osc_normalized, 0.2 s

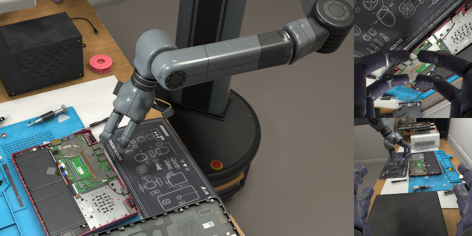R 501 -374 261, 62 73 -29, 74 -66 -9, 151, tips 22 -87 176, 22 87 176, -22 87 176, -22 -87 176. L 709 -31 79, 27 -25 -93, 96 9 26, 10, tips 22 15 156, 22 -14 156, -22 -15 155, -22 14 155. Camera 1526 309 1039, -70 -17 -70, -31 95 9

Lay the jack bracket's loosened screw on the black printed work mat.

[0.000, 0.000, 0.000, 0.000, 0.000, 0.000, -1.00, 0.000, 0.000, 0.000, 0.000, 0.000, 0.000, 0.000, 0.000, 0.000, 0.000, 0.000, 0.000, 0.180, 0.124, -0.006, 0.208, 0.064, -0.358, 0.86, 0.000, 0.000, 0.000, 0.000, 0.000, 0.000, 0.000, 0.000, 0.000, 0.000, 0.000, 0.000]
